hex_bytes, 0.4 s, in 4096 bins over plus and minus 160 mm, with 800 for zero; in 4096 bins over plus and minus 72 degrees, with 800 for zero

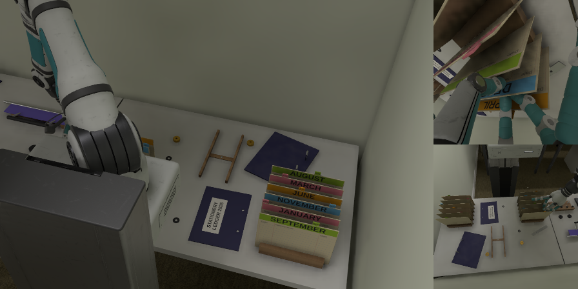R -341 985 1048, 42 91 -5, 24 -5 97, 12, tips 0 -14 146, 113 -37 129, 8 11 147, -8 11 147, -111 -36 131. Base. Camera 1135, 2 69 72, 100 -2 0

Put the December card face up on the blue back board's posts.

8008008007FF7FF7FBFFF8008468028008008007DD7C880E8307CB80E800800800800800800
